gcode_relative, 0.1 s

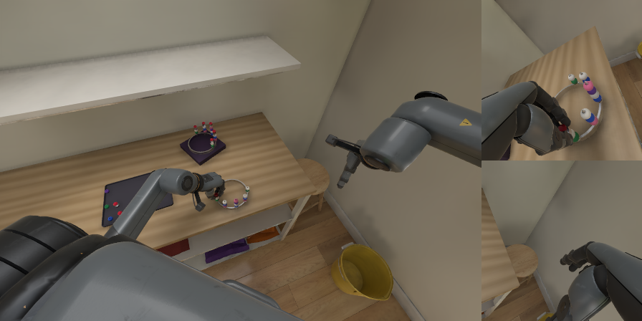R 520 -144 1073, 0 0 -100, 96 -28 0, 96, tips 17 -13 122, 29 106 123, 6 107 125, -18 107 121. L 411 245 851, 0 1 -100, -92 39 1, 8, tips 17 -34 125, 25 -59 126, 6 -58 126, -13 -40 66. Camera 121 27 1500, 58 23 -78, 36 -93 0

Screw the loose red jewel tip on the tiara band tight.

T2 G91 G1 X0.0 Y0.5 Z-0.9 A0.0 B0.0 C-3.2 S0.0
T2 M100 (thumb) 0.8 -4.5 -1.9
T2 M100 (index) -0.5 3.9 -0.6
